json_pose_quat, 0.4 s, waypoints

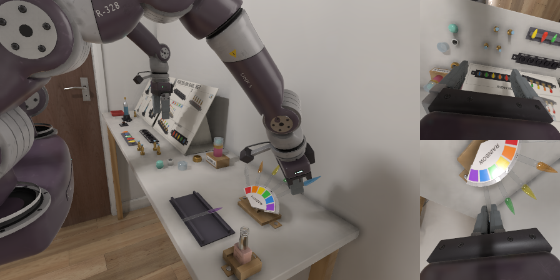R 609 -258 948, 48 11 -87, 38 87 31, 9. L 472 306 1016, 0 0 -100, 0 100 0, 94. Base. Camera 178 -574 1231, 48 81 -33, 86 -50 4
{"right": {"position": [0.609, -0.258, 0.948], "rotation": [0.229, 0.227, 0.940, 0.112], "gripper": 0.009}, "left": {"position": [0.472, 0.306, 1.016], "rotation": [0.001, 0.000, -1.000, 0.000], "gripper": 0.094}, "base": [0.000, 0.000, 0.000]}

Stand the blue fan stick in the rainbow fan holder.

{"right": {"position": [0.612, -0.255, 0.940], "rotation": [0.233, 0.230, 0.939, 0.109], "gripper": 0.008}, "left": {"rotation": [0.000, 0.000, -1.000, 0.000]}}
